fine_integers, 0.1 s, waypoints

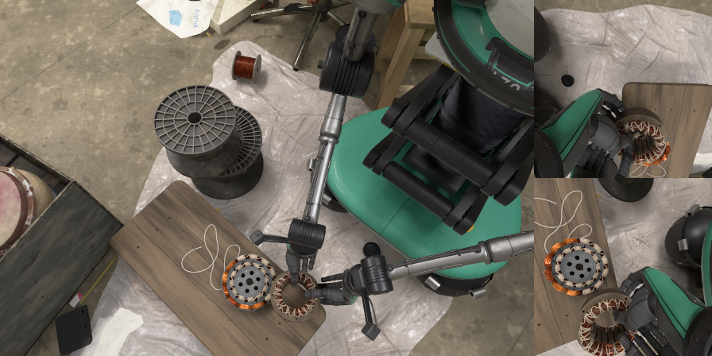R 455 -95 216, 48 40 -78, -59 -51 -63, 34, tips 15 25 123, 21 73 125, 4 74 125, -13 68 122, -28 69 109. L 458 -25 222, 52 -63 -57, 36 -44 82, 41, tips 15 -20 124, 21 -76 125, 4 -76 125, -13 -71 122, -28 -71 109. Camera 630 -3 1181, -31 -30 -90, -67 74 -2
45470,-9542,21649,-22706,10459,-3777,3353,1512,2463,12291,2082,7256,12538,392,7375,12537,-1295,6780,12154,-2794,6873,10893,45787,-2504,22210,20745,7420,3931,4056,1533,-2045,12368,2125,-7579,12541,367,-7622,12541,-1314,-7149,12166,-2779,-7108,10923

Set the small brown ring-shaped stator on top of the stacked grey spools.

44865,-14170,26812,-22175,11790,-4817,1950,1799,5126,11435,2022,5224,11960,382,6183,12138,-1226,6258,12004,-2786,6858,10892,46088,-7118,26578,20538,5971,3337,2695,1742,-4948,11515,2014,-5678,12129,438,-6430,12228,-1270,-6810,12108,-2771,-7065,10922
